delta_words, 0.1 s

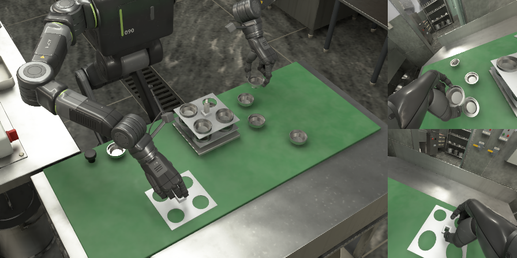R -32 1010 756, 29 94 19, 55 0 -84, 20, tips 15 22 125, 16 72 125, 6 43 75, -10 40 66, -21 39 60. L 212 959 1161, -14 98 -15, -74 0 68, 33, tips 15 -14 124, 15 -79 125, 6 -45 64, -10 -42 58, -21 -41 53. Base. Camera 1079, 1 72 70, 100 -1 0

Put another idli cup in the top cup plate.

R right 1 down 1 tipaway 0 open 1t500500500i500500500m500500500r501500500l500500500 L left 50 up 10 near 27 tipaway 0 close 15t501493499i501507499m500500500r500501500l500500500 B500500500
